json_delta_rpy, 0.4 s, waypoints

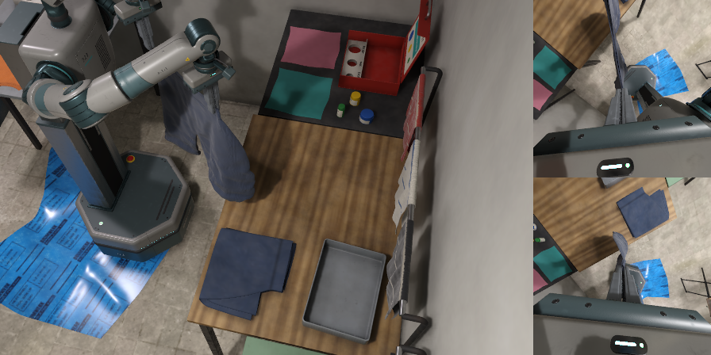R 650 -251 1366, -1 0 -100, -61 -79 0, 3. L 375 -39 1368, 0 -1 -100, -62 -79 0, 2. Base. Camera 1029 -1123 2436, -14 53 -84, 97 22 -2

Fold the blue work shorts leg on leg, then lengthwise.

{"right": {"position": {"x": 23.9, "y": -31.2, "z": 2.5}, "rotation": {"roll": -0.4, "pitch": -0.5, "yaw": 8.6}, "grip": 0.04}, "left": {"position": {"x": -9.5, "y": -72.8, "z": 2.6}, "rotation": {"roll": 0.0, "pitch": 0.4, "yaw": 8.8}, "grip": 0.00}, "base": {"forward": -0.1, "left": 0.1, "turn_left": 0.0}}
